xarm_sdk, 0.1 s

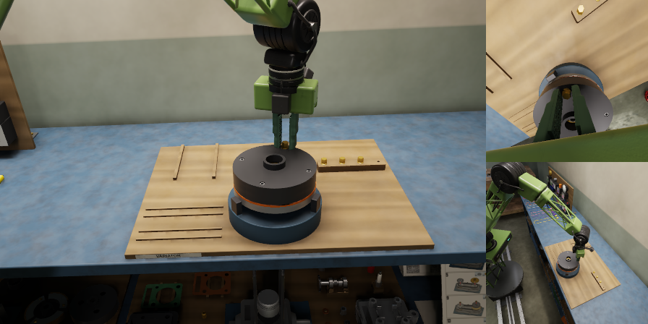R 875 -105 129, 0 0 -100, 24 -97 0, 19. Base. Camera 218 -441 538, 71 48 -51, 54 -84 -4
arm.set_servo_cartesian([874.7, -104.7, 128.5, 180.0, 0.2, 13.7])
arm.set_gripper_position(152)
base.move(0.0, 0.0, 0.0)

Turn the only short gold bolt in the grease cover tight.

arm.set_servo_cartesian([874.8, -104.5, 128.7, 179.9, 0.1, 34.5])
